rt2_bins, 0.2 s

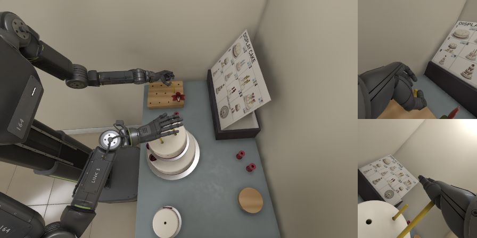R 519 -37 349, 53 16 -83, 80 23 56, 25, tips 46 87 63, 23 121 81, 4 128 86, -15 122 82, -34 103 71. L 547 361 154, 73 -36 -58, -44 -90 0, 14, tips 14 -21 90, 14 -58 92, 5 -37 62, -8 -34 55, -18 -33 50. Base. Camera 596 -308 953, -3 46 -89, 100 -7 -7

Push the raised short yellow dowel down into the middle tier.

0 127 128 114 128 128 128 177 128 128 128 128 128 128 128 128 128 128 128 128 128 128 128 128 128 114 128 128 128 210 128 128 128 128 128 128 128 128 128 128 128 128 128 128 128 128 128 128
